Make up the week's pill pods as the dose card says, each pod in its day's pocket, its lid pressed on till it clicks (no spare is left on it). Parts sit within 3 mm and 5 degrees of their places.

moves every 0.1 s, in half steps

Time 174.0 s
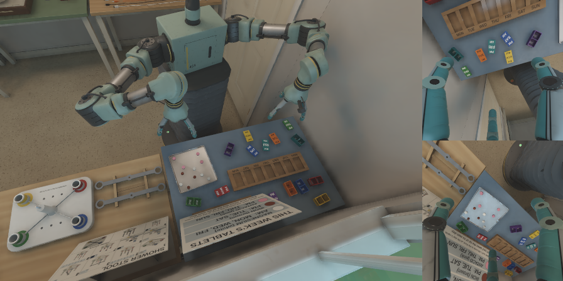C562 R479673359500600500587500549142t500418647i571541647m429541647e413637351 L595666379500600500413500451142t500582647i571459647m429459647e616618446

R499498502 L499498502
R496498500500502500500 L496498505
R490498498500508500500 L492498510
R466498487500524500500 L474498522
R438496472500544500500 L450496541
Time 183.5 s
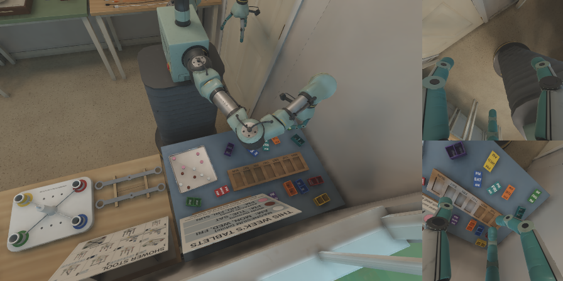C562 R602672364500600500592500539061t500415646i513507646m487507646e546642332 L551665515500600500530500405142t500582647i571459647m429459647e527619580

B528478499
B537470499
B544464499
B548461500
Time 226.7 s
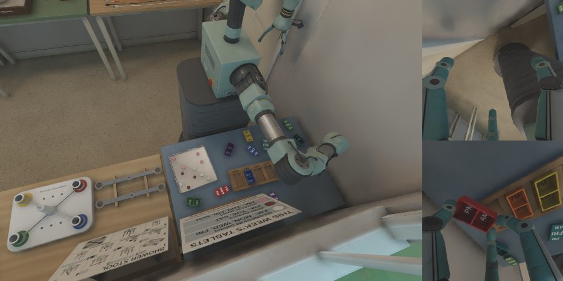C562 R638719341507600506435500576054t500424647i513505646m486505646e575641303 L602665494500600500530500404142t500582647i571459647m429459647e579620559

R472516573515602501500
R479526556513578501500
R485528535508548501500
R491524518504526501500
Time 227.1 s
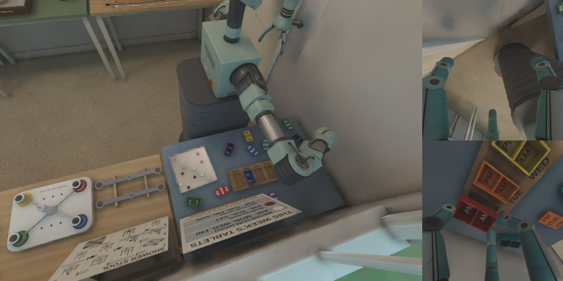C562 R635723349509599509471494596054t500424647i513505646m486505646e576643303 L602665494500600500530500404142t500582647i571459647m429459647e579620559

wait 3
R497498501
hold
hold
R497500503498498499500
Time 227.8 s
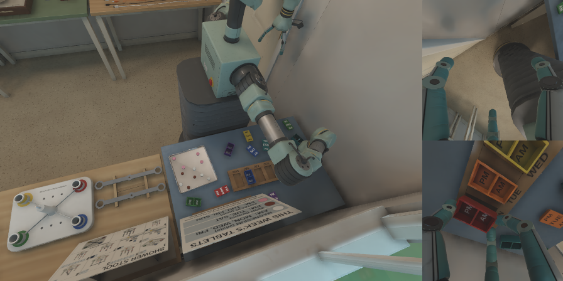C562 R635725350509599509474494596054t500424647i513505646m486505646e577643303 L602665494500600500530500404142t500582647i571459647m429459647e579620559

R496504505497496501500
R496506505
R497506503497496501500
R497506501
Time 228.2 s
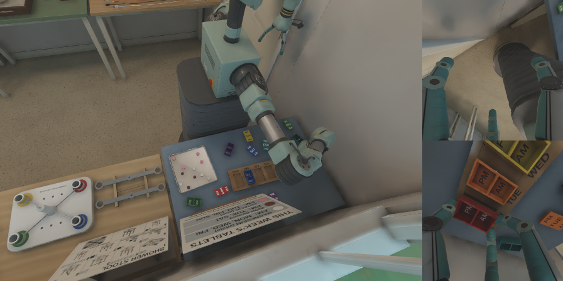C562 R634726350508599508472495596054t500424647i513505646m486505646e578644303 L602665494500600500530500404142t500582647i571459647m429459647e579620559

R496506500
R494504498
R493502497
R495500496
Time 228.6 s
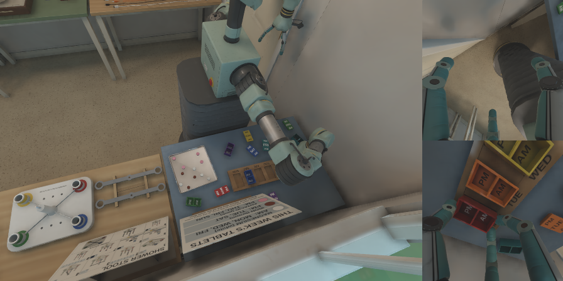C562 R634727350508599507472495596054t500424647i513505646m486505646e578644303 L602665494500600500530500404142t500582647i571459647m429459647e579620559

R496500499
R498502499
R499504502497500503500
R500506504493500508500
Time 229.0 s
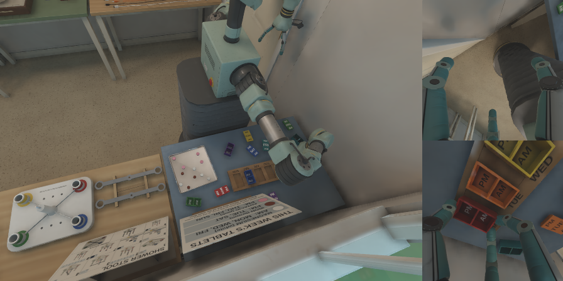C562 R634728350508599507472495596054t500424647i513505646m486505646e578644303 L602665494500600500530500404142t500582647i571459647m429459647e579620559

R502508505487500512500
R502508507486500514500
R502504507487500512500
R500500504490500509500
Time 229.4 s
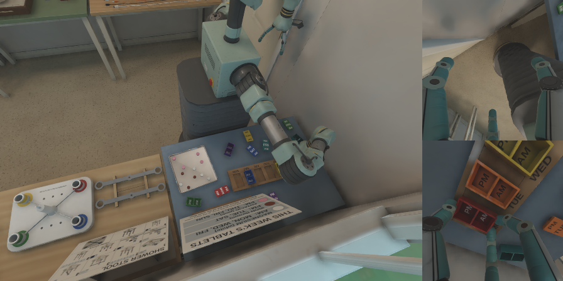C562 R634730350501600501472500596054t500424647i512505646m486505646e584648305 L602665494500600500530500404142t500582647i571459647m429459647e579620559

hold
hold
hold
hold
